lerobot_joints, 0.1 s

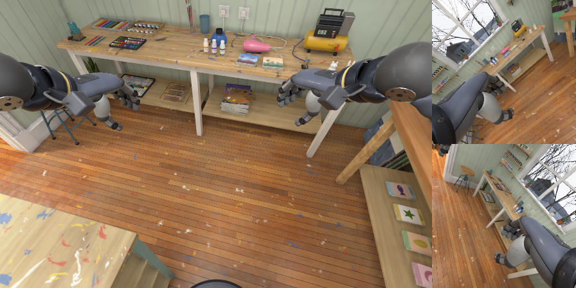R joints 74 67 -58 132 66 -69 41, 482 -190 356, 19 9 -98, 89 41 21, 44, tips 15 17 124, 21 77 125, 4 77 125, -13 78 122, -28 79 109. L joints 73 67 -56 132 66 -69 40, 482 191 356, 19 -9 -98, -89 41 -21, 45, tips 15 -17 124, 21 -77 125, 4 -77 126, -12 -77 122, -27 -80 109. Torso joints 802. Base. Head -2 50. Camera 127 -3 669, 64 -2 -77, -3 -100 0
{"right_j1.pos": 73.9, "right_j2.pos": 66.8, "right_j3.pos": -57.9, "right_j4.pos": 131.8, "right_j5.pos": 66.2, "right_j6.pos": -68.5, "right_j7.pos": 40.6, "right_grip.pos": 46, "right_thumb_x.pos": 15.0, "right_thumb_y.pos": 17.4, "right_thumb_z.pos": 123.9, "right_index_x.pos": 20.9, "right_index_y.pos": 76.5, "right_index_z.pos": 125.4, "right_middle_x.pos": 4.0, "right_middle_y.pos": 77.1, "right_middle_z.pos": 124.9, "right_ring_x.pos": -12.6, "right_ring_y.pos": 77.6, "right_ring_z.pos": 121.9, "right_little_x.pos": -27.8, "right_little_y.pos": 78.8, "right_little_z.pos": 109.5, "left_j1.pos": 72.5, "left_j2.pos": 66.8, "left_j3.pos": -56.4, "left_j4.pos": 131.9, "left_j5.pos": 66.0, "left_j6.pos": -68.7, "left_j7.pos": 40.2, "left_grip.pos": 47, "left_thumb_x.pos": 15.3, "left_thumb_y.pos": -16.9, "left_thumb_z.pos": 124.0, "left_index_x.pos": 20.7, "left_index_y.pos": -76.8, "left_index_z.pos": 125.3, "left_middle_x.pos": 4.3, "left_middle_y.pos": -77.0, "left_middle_z.pos": 125.6, "left_ring_x.pos": -12.2, "left_ring_y.pos": -77.3, "left_ring_z.pos": 121.6, "left_little_x.pos": -27.3, "left_little_y.pos": -79.9, "left_little_z.pos": 108.9, "t1.pos": 802.0, "forward.pos": 0.0, "left.pos": 0.0, "turn_left.pos": 0.0, "pan.pos": -2.0, "tilt.pos": 50.1}

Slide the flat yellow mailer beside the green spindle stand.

{"right_j1.pos": 74.0, "right_j2.pos": 66.6, "right_j3.pos": -57.9, "right_j4.pos": 131.9, "right_j5.pos": 66.1, "right_j6.pos": -68.7, "right_j7.pos": 40.8, "right_grip.pos": 46, "right_thumb_x.pos": 15.1, "right_thumb_y.pos": 17.2, "right_thumb_z.pos": 123.9, "right_index_x.pos": 20.9, "right_index_y.pos": 76.5, "right_index_z.pos": 125.4, "right_middle_x.pos": 4.0, "right_middle_y.pos": 76.5, "right_middle_z.pos": 124.8, "right_ring_x.pos": -12.6, "right_ring_y.pos": 77.1, "right_ring_z.pos": 122.0, "right_little_x.pos": -27.7, "right_little_y.pos": 78.9, "right_little_z.pos": 109.5, "left_j1.pos": 72.5, "left_j2.pos": 67.0, "left_j3.pos": -56.4, "left_j4.pos": 132.0, "left_j5.pos": 66.0, "left_j6.pos": -68.6, "left_j7.pos": 40.2, "left_grip.pos": 47, "left_thumb_x.pos": 14.6, "left_thumb_y.pos": -17.1, "left_thumb_z.pos": 123.8, "left_index_x.pos": 20.7, "left_index_y.pos": -77.0, "left_index_z.pos": 126.0, "left_middle_x.pos": 4.3, "left_middle_y.pos": -77.3, "left_middle_z.pos": 124.8, "left_ring_x.pos": -12.3, "left_ring_y.pos": -77.1, "left_ring_z.pos": 121.5, "left_little_x.pos": -27.2, "left_little_y.pos": -79.7, "left_little_z.pos": 108.9, "t1.pos": 802.0, "forward.pos": 0.0, "left.pos": 0.0, "turn_left.pos": 5.9, "pan.pos": -2.1, "tilt.pos": 50.0}
